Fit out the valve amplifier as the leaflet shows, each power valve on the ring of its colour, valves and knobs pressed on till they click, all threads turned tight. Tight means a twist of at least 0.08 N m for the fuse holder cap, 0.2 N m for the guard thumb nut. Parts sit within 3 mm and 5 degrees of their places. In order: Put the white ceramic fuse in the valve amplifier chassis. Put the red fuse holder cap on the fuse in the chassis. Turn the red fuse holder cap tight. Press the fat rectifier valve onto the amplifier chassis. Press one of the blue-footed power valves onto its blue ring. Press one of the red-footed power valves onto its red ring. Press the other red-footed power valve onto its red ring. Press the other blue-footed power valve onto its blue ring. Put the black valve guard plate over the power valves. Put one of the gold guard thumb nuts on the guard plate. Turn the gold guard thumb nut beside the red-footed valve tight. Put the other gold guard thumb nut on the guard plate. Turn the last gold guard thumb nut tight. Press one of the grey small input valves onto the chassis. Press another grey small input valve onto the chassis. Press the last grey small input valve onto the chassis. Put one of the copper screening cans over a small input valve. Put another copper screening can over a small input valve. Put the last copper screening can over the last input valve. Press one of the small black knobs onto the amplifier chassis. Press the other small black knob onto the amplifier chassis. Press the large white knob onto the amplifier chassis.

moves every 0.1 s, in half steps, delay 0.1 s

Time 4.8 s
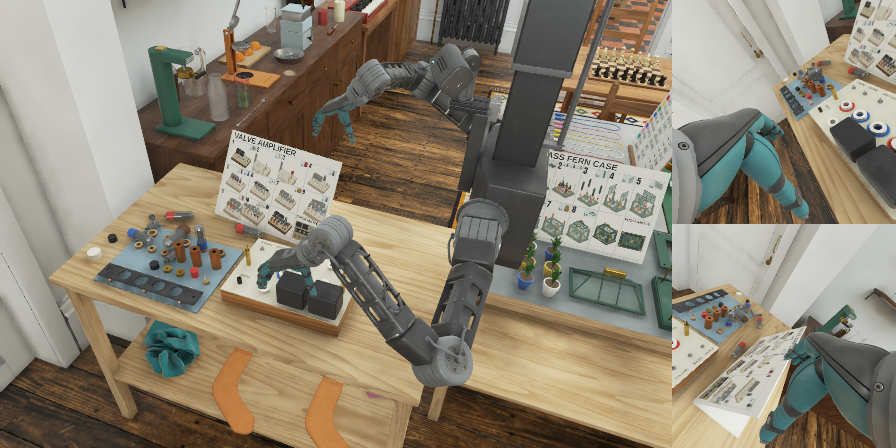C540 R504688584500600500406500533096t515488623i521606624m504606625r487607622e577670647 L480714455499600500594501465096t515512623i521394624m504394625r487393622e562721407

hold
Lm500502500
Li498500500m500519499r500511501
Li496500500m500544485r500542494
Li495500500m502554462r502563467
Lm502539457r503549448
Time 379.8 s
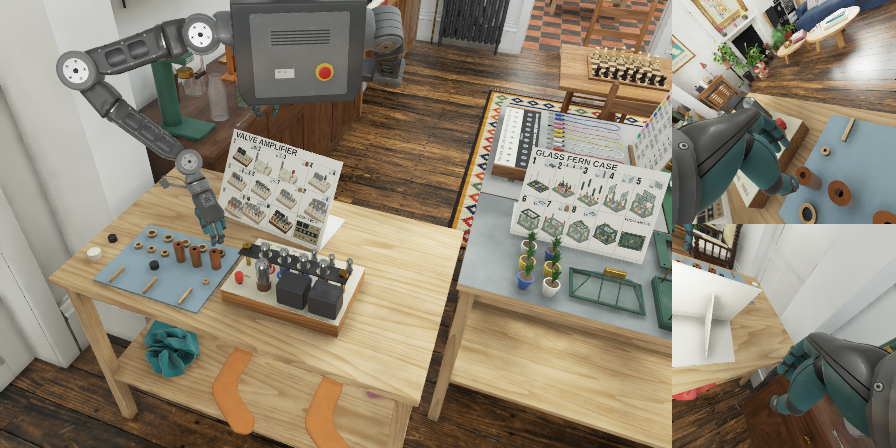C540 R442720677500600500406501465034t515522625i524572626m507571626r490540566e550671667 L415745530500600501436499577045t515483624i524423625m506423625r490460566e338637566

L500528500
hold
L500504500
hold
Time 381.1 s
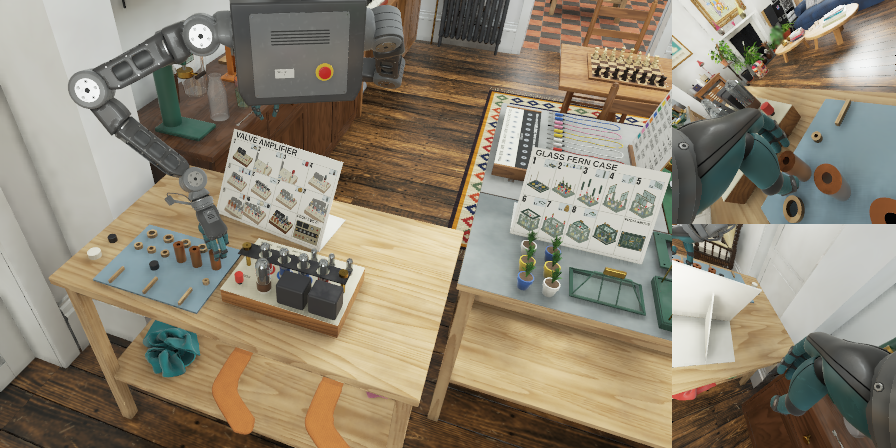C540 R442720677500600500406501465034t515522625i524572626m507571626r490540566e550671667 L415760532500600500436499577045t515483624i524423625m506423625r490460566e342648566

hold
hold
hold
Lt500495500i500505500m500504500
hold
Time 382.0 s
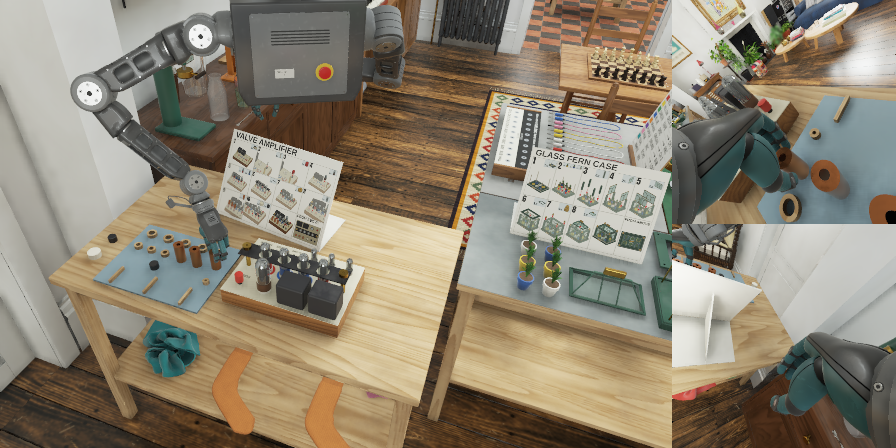C540 R442720677500600500406501465034t515522625i524572626m507571626r490540566e550671667 L415762532500600500436500577034t515478624i524429625m506428625r490460566e343649566

Lt500496500i500505500m500504500
Lt500496500i500505500m500504500
Lt500501500i499500500m500504501
Li500499500m500504501
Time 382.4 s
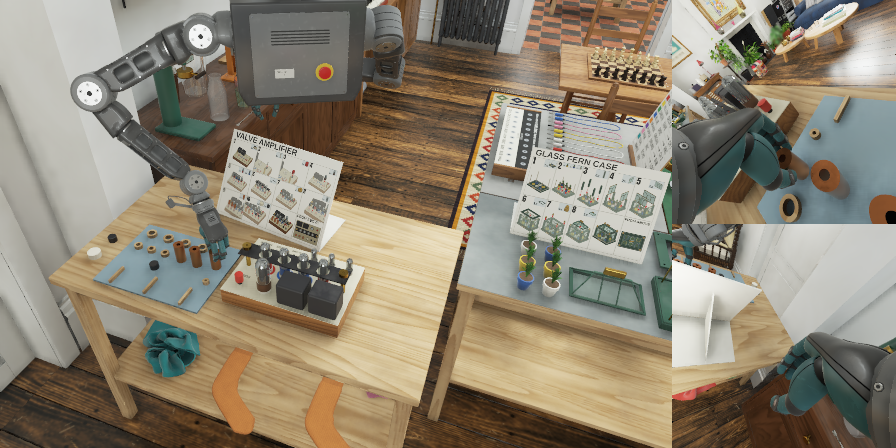C540 R442720677500600500406501465034t515522625i524572626m507571626r490540566e550671667 L415762532500600500436500577026t515475625i524434626m507433625r490460566e343649566

Lt501489497i499506498m500503498r500500499
Lt502478494i499511497m499506496r500500497
Lt501485496i499508498m500503497
Lt501484496i499509498m500506498r500500497
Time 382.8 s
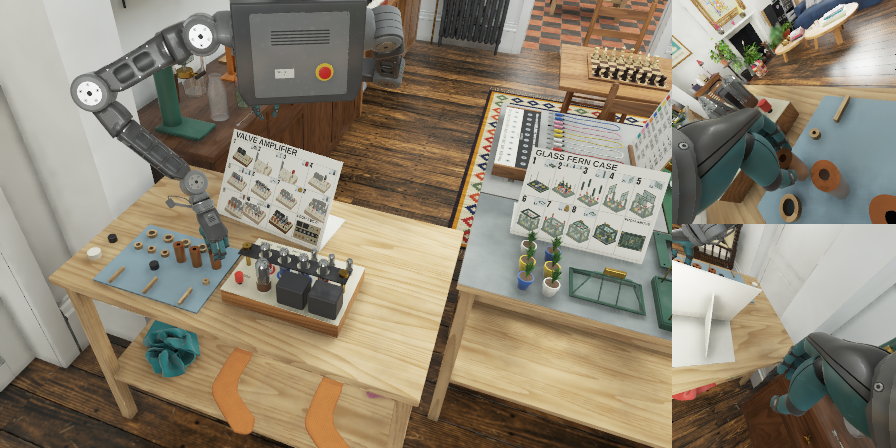C540 R442720677500600500406501465034t515522625i524572626m507571626r490540566e550671667 L415762532500600500436500577024t515474624i524434625m506435625r490460564e343649566

Lt502482495i498511497m500508497r500500497
Lt502481495i498512497
Lr500500497
L500496500
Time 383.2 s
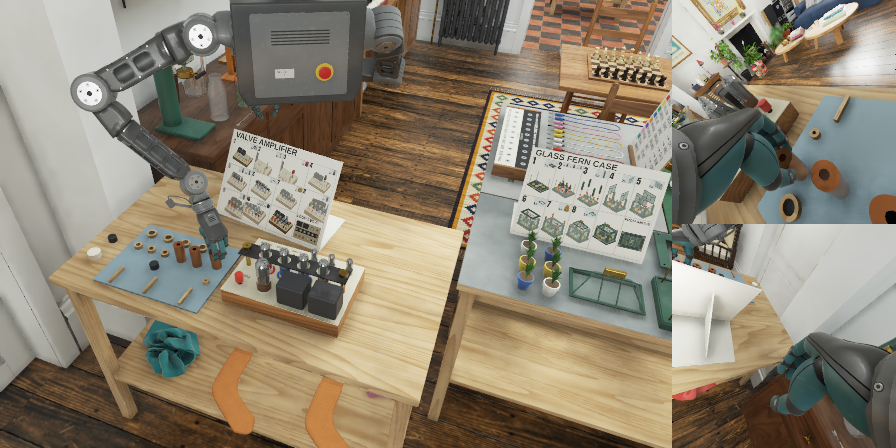C540 R442720677500600500406501465034t515522625i524572626m507571626r490540566e550671667 L415762532500600500436500577023t515473624i524435626m506435625r490460561e343649566

L500490500r500499497
L499476498
L499458498
L501436497r500499499
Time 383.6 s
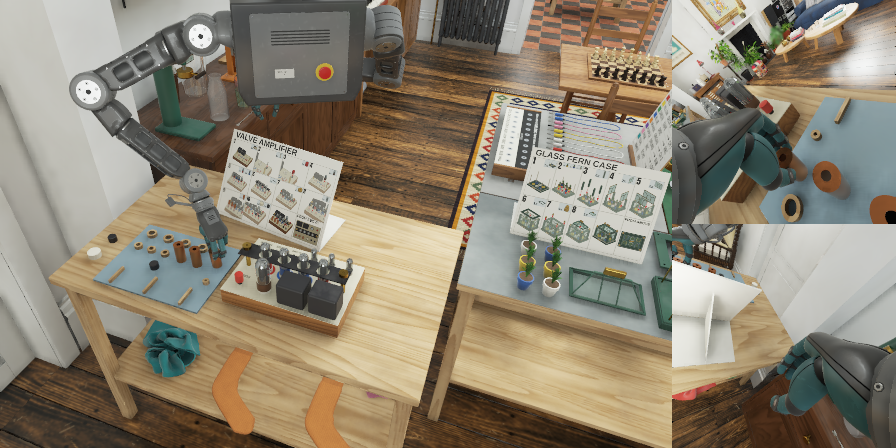C540 R442720677500600500406501465034t515522625i524572626m507571626r490540566e550671667 L415760532500600500436499577023t515473624i524435626m506435625r490459557e342647566

L502416499
L504400500500498500500
L509392499500496500500r500499499
L526402496500488500500t503478494i498513496m499509497
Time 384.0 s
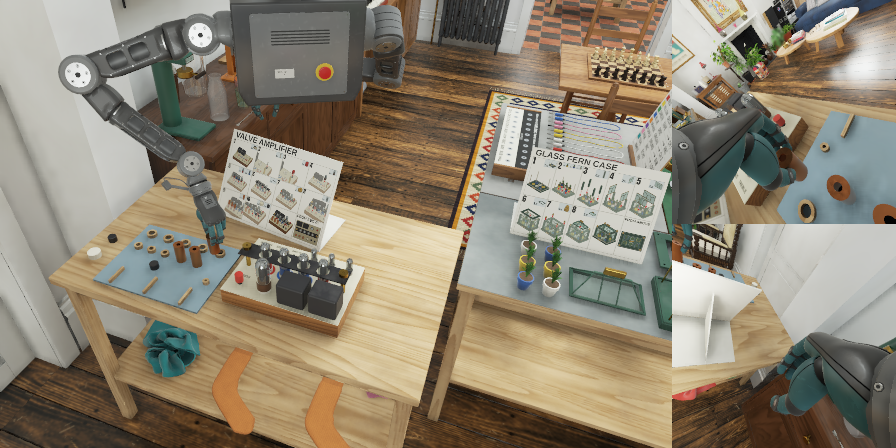C540 R442720677500600500406500465034t515522625i524572626m507571626r490540566e550671667 L416743532500600500436500577023t515473624i524435626m506435625r490458556e338636566

L548422495500476500500t503475492i498514495m499511496
L576450495502464499500t503474491i498515495
L598474493502452499500
L616490492500442500500
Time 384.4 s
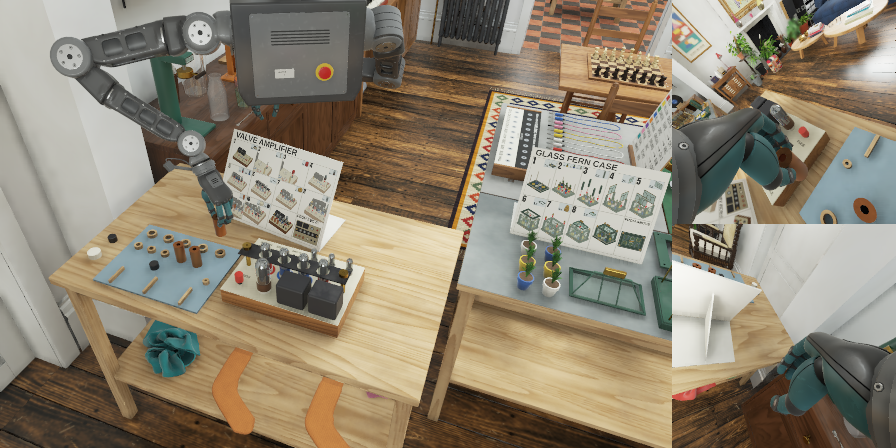C540 R442720677500600500406500465034t515522625i524572626m507571626r490540566e550671667 L425727531500600501425499566023t515473624i524435625m506435625r490457555e337629566

L625498491500438500500t502481495i498511497m500508497
L627502490500438500500
L627502490499436498500t502478493i497513496m500509496
L628502492501436497500t503475492i497514496m500510496
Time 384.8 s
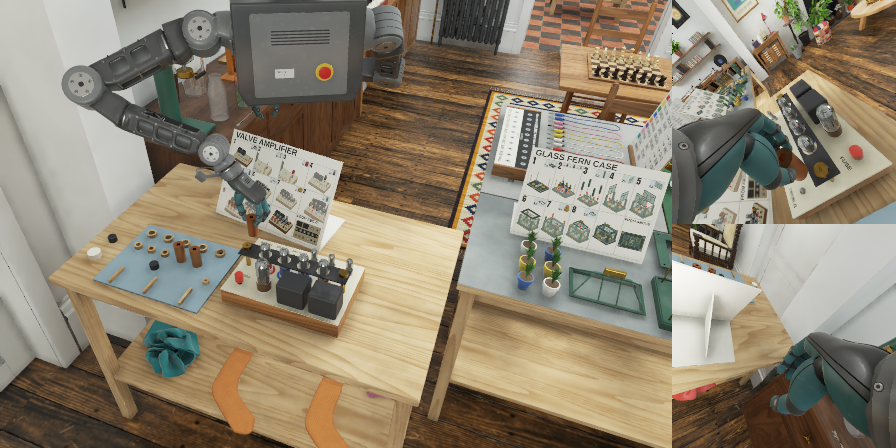C540 R442720677500600500406500465034t515522625i524572626m507571626r490540566e550671667 L450726529499600500404499529023t515473624i525435626m506435625r490457555e346644553

L626502493502436499500t503473490i497516495m500512495
L620506492500440500500e602546421
L610512493499444498500e600546441
L591520497501454497500e588546464
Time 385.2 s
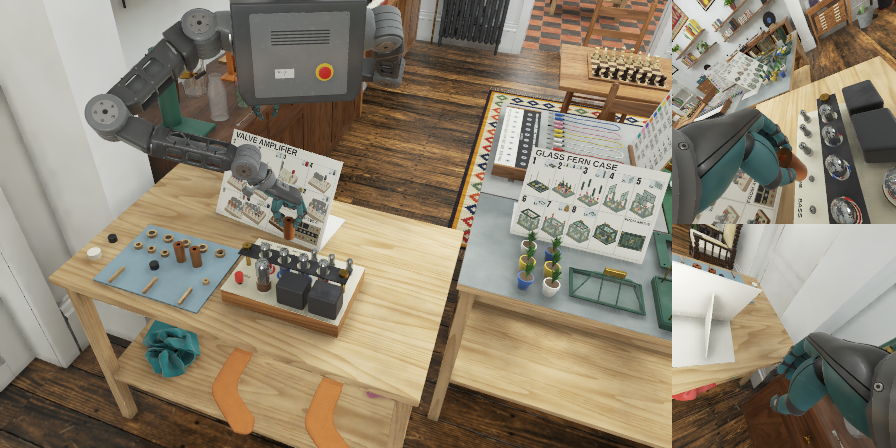C540 R442720677500600500406500465034t515522625i524572626m507571626r490540566e550671667 L476727527499600500401499484022t515473624i524435626m506435625r490457555e365654534

L569524494501466497500e569538480
L543528498502480499500
L519528500500490500500
L504520500t503477492i498514495m500510496
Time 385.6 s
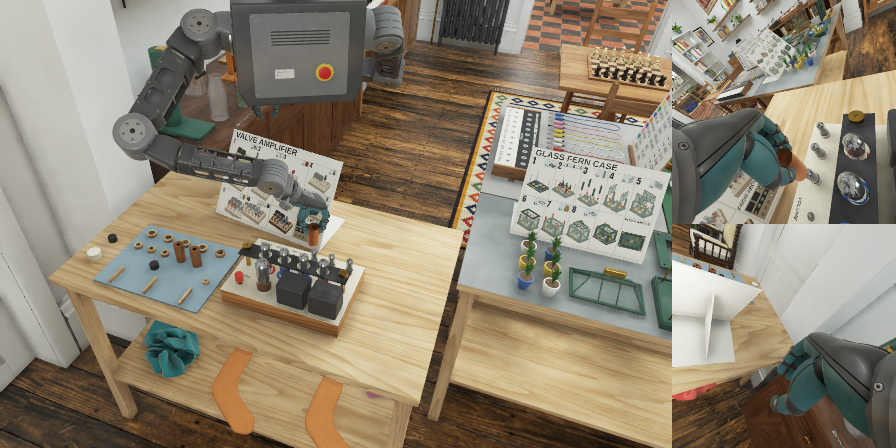C540 R442720677500600500406501465034t515522625i524572626m507571626r490540566e550671667 L491732526500600501409501459022t515472624i524435626m506435625r490457555e381662528

Lt502482495i498512496m500508497
hold
hold
L497504499496500498500t502481494m500507497
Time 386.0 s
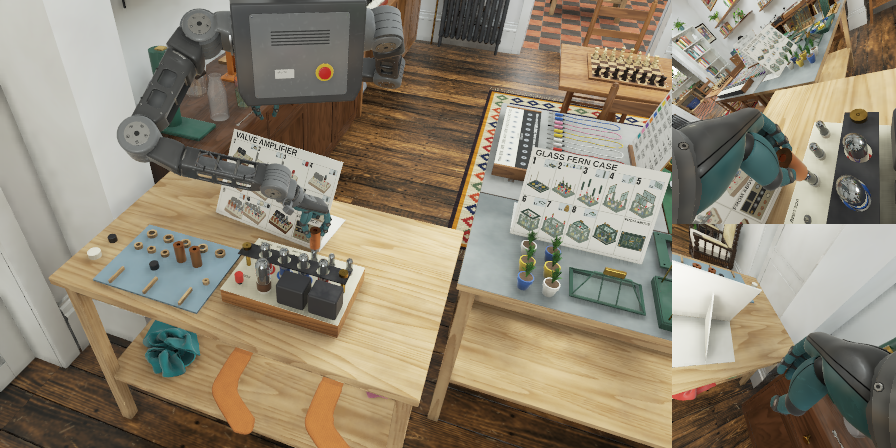C540 R442720677500600500406501465034t515522625i524572626m507571626r490540566e550671667 L492734526500600500410500457023t515473624i524435626m506435625r490457555e382663528

L496510498492500495500
L495522499492500495500
L496532498494500497500
L496540498
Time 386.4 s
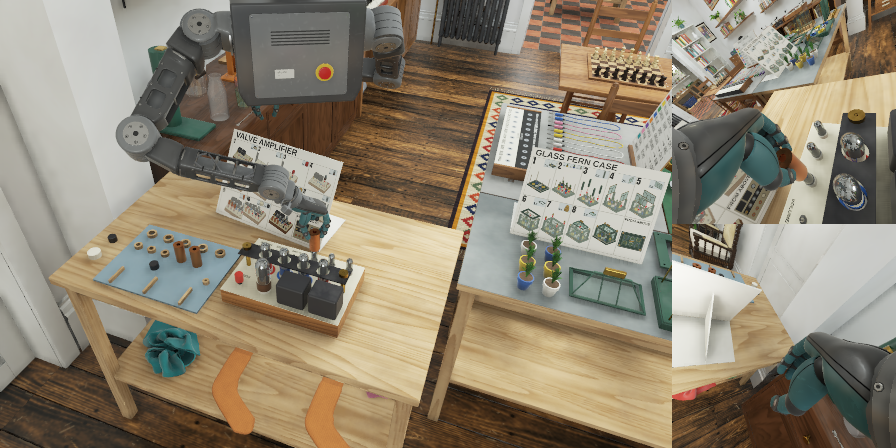C540 R442720677500600500406501465034t515522625i524572626m507571626r490540566e550671667 L491736526503600497410501457023t515473624i524435625m506435625r490457555e381664529

L500542500
L500534500
L500524500
L500512500
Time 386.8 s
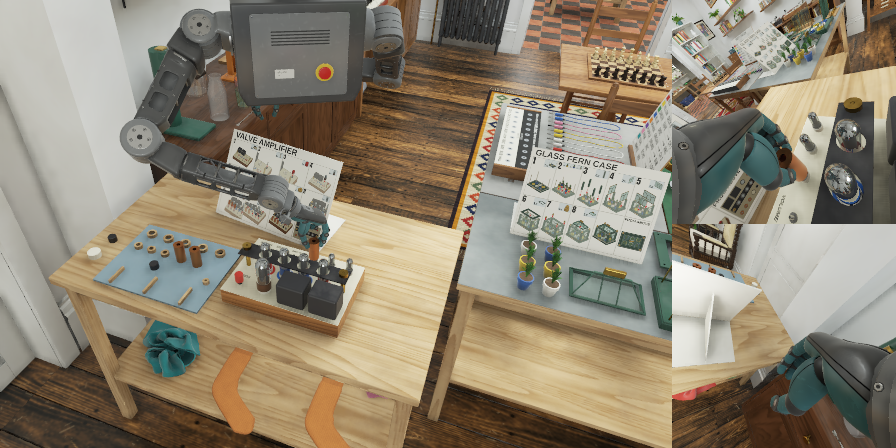C540 R442720677500600500406501465034t515522625i524572626m507571626r490540566e550671667 L491745526503600495410501457023t515473624i524435625m506435624r490457555e382666531

hold
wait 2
L500500500
L501504502498500501500
L501506502497500502500
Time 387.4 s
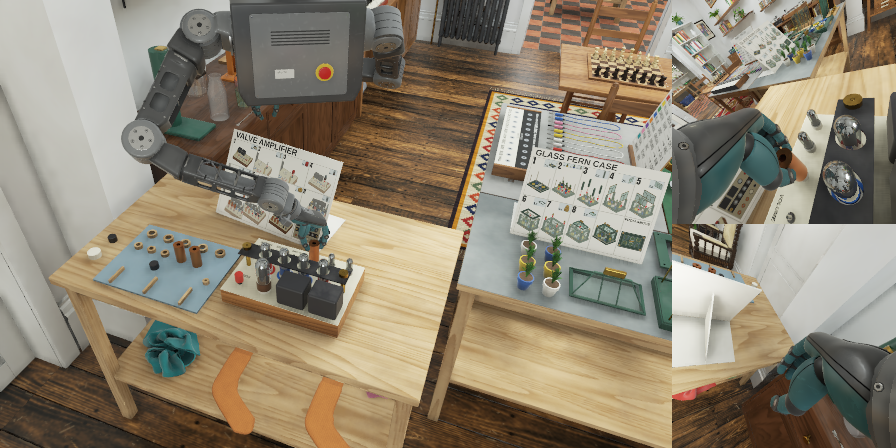C540 R442720677500600500406501465034t515522625i524572626m507571626r490540566e550671667 L491746526503600495410501457023t515473624i524435625m506435624r490457555e383667531

L501506502
L500504500
L500504500
L500504500
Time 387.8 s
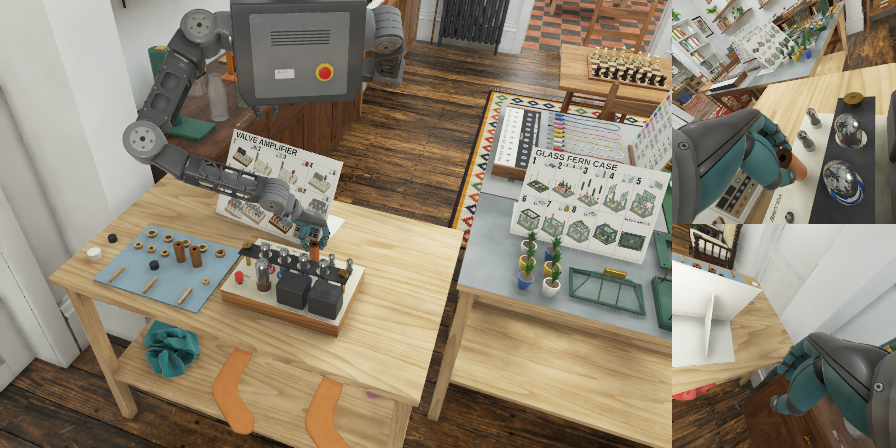C540 R442720677500600500406501465034t515522625i524572626m507571626r490540566e550671667 L491747526502600494410499457023t515473624i524435625m506435624r490457555e383667531

L500504500
L500506500
L500508500
L500510500
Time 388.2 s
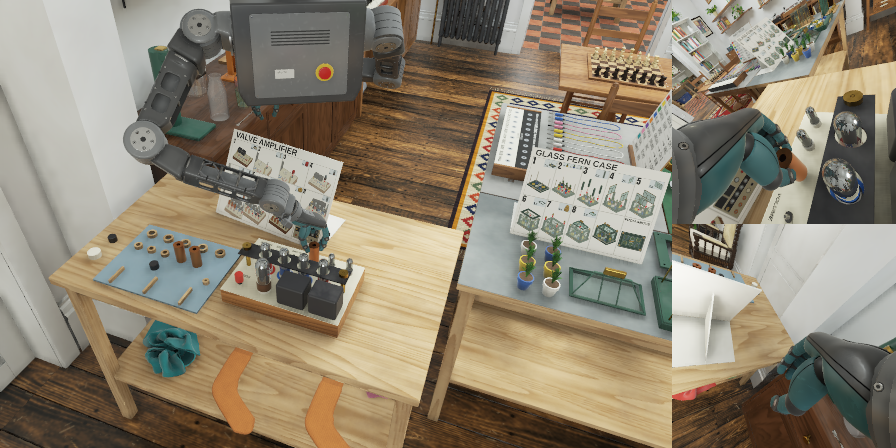C540 R442720677500600500406501465034t515522625i524572626m507571626r490540566e550671667 L491748526502600494410499457023t515473624i524435625m506435624r490457555e384668531

L500510500
L500510500
L500510500
hold
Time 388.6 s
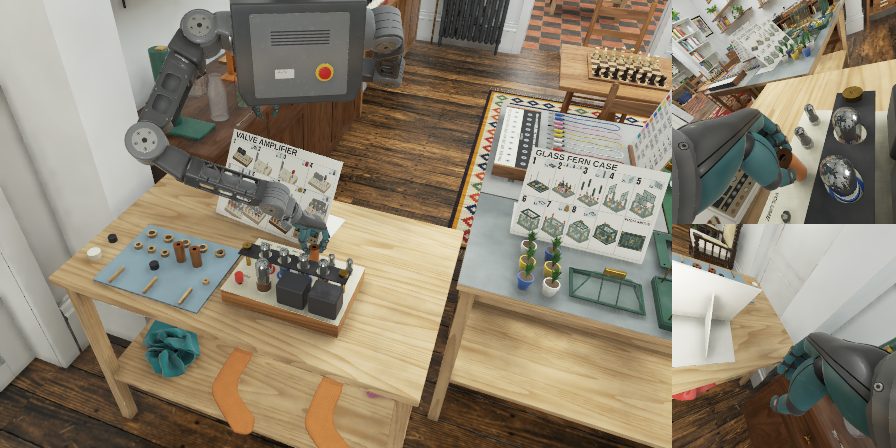C540 R442720677500600500406501465034t515522625i524572626m507571626r490540566e550671667 L491751526502600493410499457023t515473624i524435625m506435624r490457555e384668531

L500500500t502478493i498513496m500508497
Lt502476493
Lm500509497
Li498514496
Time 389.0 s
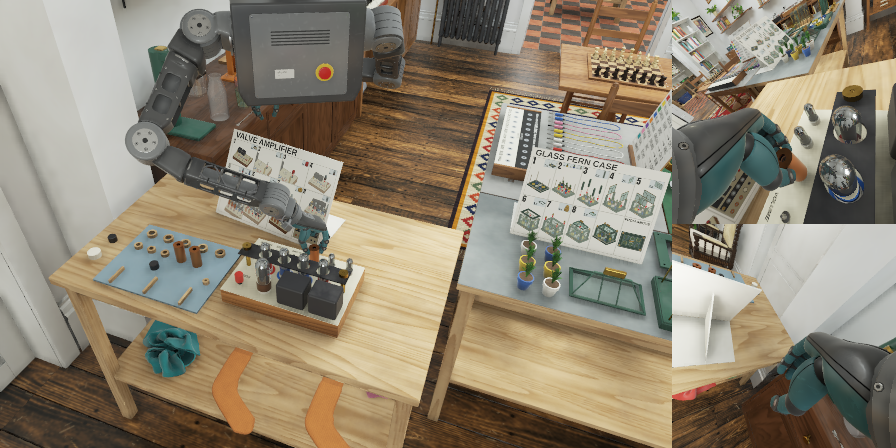C540 R442720677500600500406501465034t515522625i524572626m507571626r490540566e550671667 L491751526502600494410499457023t514473624i524435625m506435624r490457555e384668532

Lt503477493
hold
Lt503479494i498513496m500508497
Lt501490498i499506499m500504499
Lt500501500i500499500m500499500
Lt500502500i500497500m500497500
Lt500504500i500496500m500496500
Lt501507500i500490500m500491500r500501503
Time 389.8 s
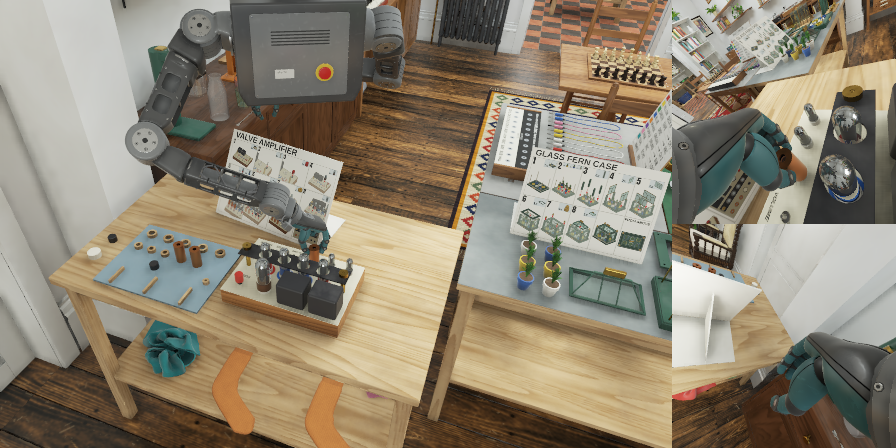C540 R442720677500600500406501465034t515522625i524572626m507571626r490540566e550671667 L491751526502600493410499457028t514475624i524433626m506433625r490457555e384668532

Lt501506500i500493499m500493500r500502506
Lt501503500m500496500r500502508
hold
Lr500500504
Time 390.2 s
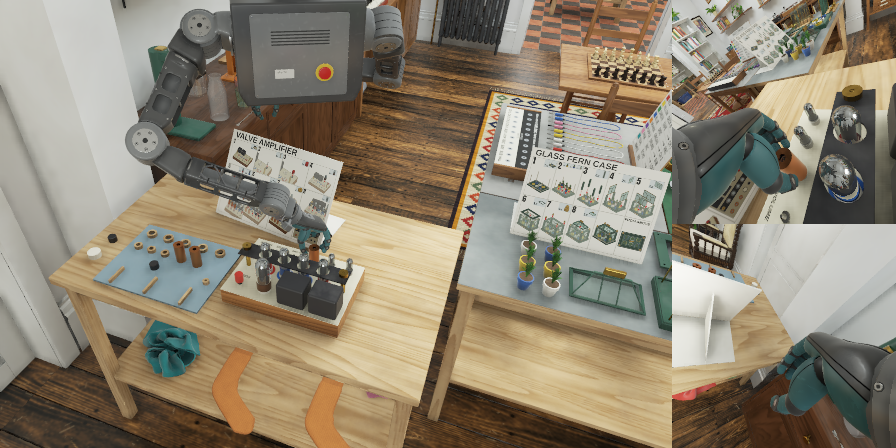C540 R442720677500600500406501465034t515522625i524572626m507571626r490540566e550671667 L491751526502600494410499457041t515481624i524425625m506425625r490459563e384668532

Lr500500502
Lm501500500
Lr500500501
Lt500502500i500498500m500497500
L497500502
L492498507498502501500t500502500
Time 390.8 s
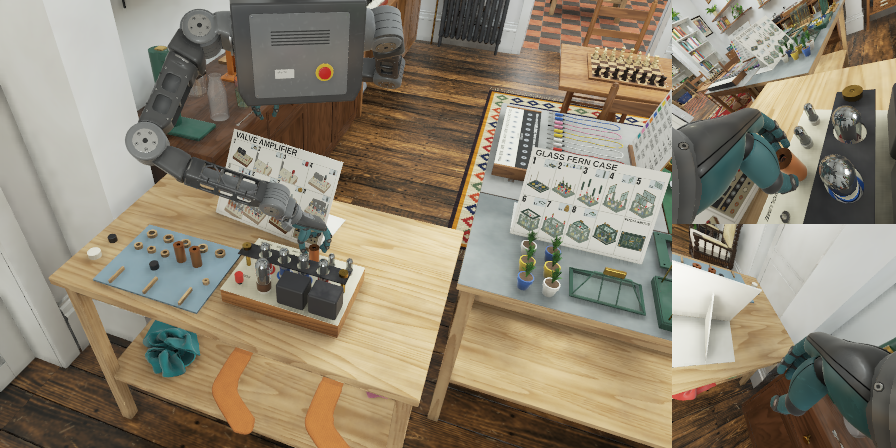C540 R442720677500600500406501465034t515522625i524572626m507571626r490540566e550671667 L491751526502600494410499457043t515482624i524424625m506424625r490459566e384668532

L492480507
L496458505
L495434499501500502500
L490420499
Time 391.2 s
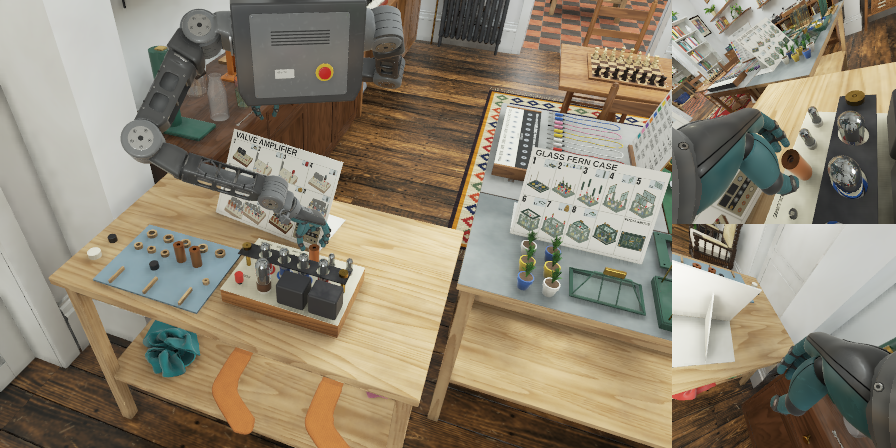C540 R442720677500600500406501465034t515522625i524572626m507571626r490540566e550671667 L490745527502600493409499458045t515483624i524423625m506422625r490459566e382667531

L470424501502498499500
L447442505502496499500
L418470507503494501500
L397496507503490501500
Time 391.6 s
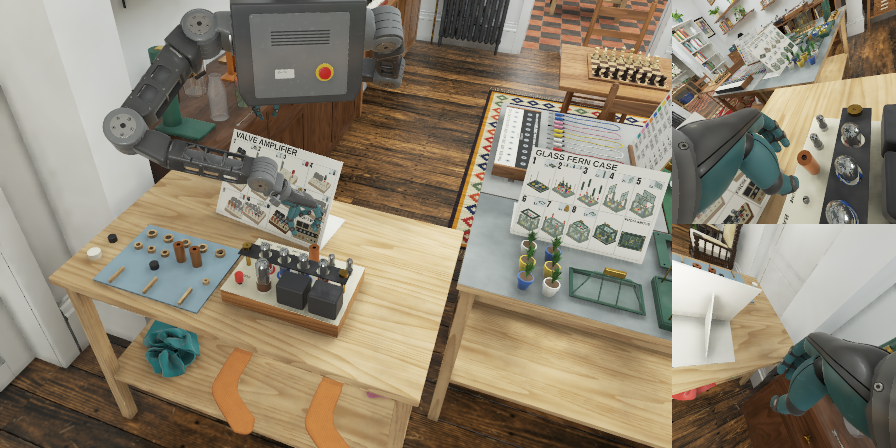C540 R442720677500600501406500465034t515522625i524572626m507571626r490540566e550671667 L482731528502600494410499456045t515483624i524423625m506422625r490459566e374659531

L382514509504490502500
L375522509504490502500
L375524509503490501500
L373526510503490501500
